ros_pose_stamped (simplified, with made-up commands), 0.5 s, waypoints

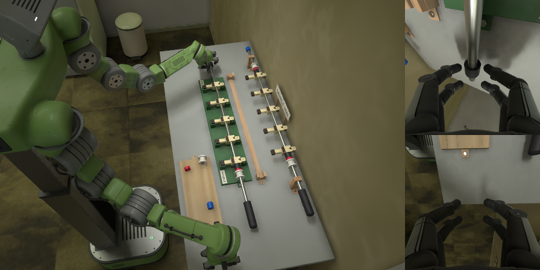R 459 -468 137, 0 2 -100, 100 1 0, 41, tips 19 -29 146, 18 29 147, -18 29 146, -18 -29 146. L 613 588 54, 35 51 -78, -92 1 -40, 40, tips 19 28 146, 18 -28 146, -18 -26 146, -18 25 146. Base. Camera 373 -697 1231, 8 56 -82, 99 -17 -1
right_pose: {position: {x: 0.4594, y: -0.4680, z: 0.1371}, orientation: {x: -0.704, y: -0.710, z: -0.007, w: 0.007}}
right_gripper: {position: 0.0413}
right_thumb: {thumb_x: 0.0185, thumb_y: -0.0285, thumb_z: 0.1465}
right_index: {index_x: 0.0184, index_y: 0.0288, index_z: 0.1465}
right_middle: {middle_x: -0.0184, middle_y: 0.0288, middle_z: 0.1462}
right_ring: {ring_x: -0.0184, ring_y: -0.0288, ring_z: 0.1465}
left_pose: {position: {x: 0.6135, y: 0.5880, z: 0.0541}, orientation: {x: -0.702, y: 0.632, z: 0.043, w: 0.325}}
left_gripper: {position: 0.0397}
left_thumb: {thumb_x: 0.0188, thumb_y: 0.0277, thumb_z: 0.1462}
left_index: {index_x: 0.0184, index_y: -0.0280, index_z: 0.1465}
left_middle: {middle_x: -0.0184, middle_y: -0.0257, middle_z: 0.1459}
left_ring: {ring_x: -0.0184, ring_y: 0.0255, ring_z: 0.1457}
base: {forward: 0.0000, left: 0.0000, turn_left: 0.000}

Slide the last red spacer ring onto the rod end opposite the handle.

right_pose: {position: {x: 0.4597, y: -0.4676, z: 0.1370}, orientation: {x: -0.705, y: -0.709, z: -0.008, w: 0.007}}
right_gripper: {position: 0.0416}
right_thumb: {thumb_x: 0.0184, thumb_y: -0.0282, thumb_z: 0.1464}
right_index: {index_x: 0.0184, index_y: 0.0291, index_z: 0.1464}
right_middle: {middle_x: -0.0184, middle_y: 0.0288, middle_z: 0.1461}
right_ring: {ring_x: -0.0184, ring_y: -0.0290, ring_z: 0.1464}
left_pose: {position: {x: 0.6076, y: 0.5888, z: 0.0672}, orientation: {x: -0.706, y: 0.630, z: 0.041, w: 0.320}}
left_gripper: {position: 0.0346}
left_thumb: {thumb_x: 0.0188, thumb_y: 0.0246, thumb_z: 0.1457}
left_index: {index_x: 0.0184, index_y: -0.0222, index_z: 0.1455}
left_middle: {middle_x: -0.0184, middle_y: -0.0217, middle_z: 0.1452}
left_ring: {ring_x: -0.0184, ring_y: 0.0216, ring_z: 0.1452}
base: {forward: 0.0000, left: 0.0004, turn_left: 0.001}
